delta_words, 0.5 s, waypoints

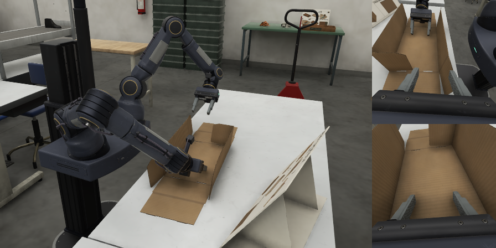R 41 667 1081, 31 57 76, 93 0 -37, 80. L 79 557 1394, -31 57 -76, -92 1 38, 64. Base. Camera 684, 1 41 91, 100 -1 0

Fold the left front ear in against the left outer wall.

R down 3 near 1 tipnear 1 tipleft 1 L left 108 up 3 away 58 cw 3 open 19 B500500500
